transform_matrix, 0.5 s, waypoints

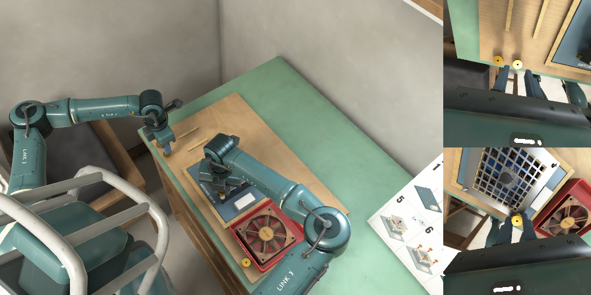R 426 -12 910, -1 0 -100, 35 -94 0, 21. L 482 234 875, 1 0 -100, -42 -91 0, 32. Base. Camera 39 -272 1854, 45 30 -84, 51 -86 -3
right matrix: 0.938 0.347 -0.007 0.426 0.347 -0.938 0.003 -0.012 -0.005 -0.005 -1.000 0.910; gripper: 0.021
left matrix: 0.907 -0.422 0.007 0.482 -0.422 -0.907 -0.003 0.234 0.007 0.000 -1.000 0.875; gripper: 0.032
base: 0.000 0.000 0.000

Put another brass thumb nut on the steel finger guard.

right matrix: 0.940 0.340 -0.005 0.426 0.340 -0.940 0.002 -0.012 -0.004 -0.004 -1.000 0.910; gripper: 0.011
left matrix: 0.907 -0.422 0.007 0.482 -0.422 -0.907 -0.003 0.234 0.008 0.000 -1.000 0.875
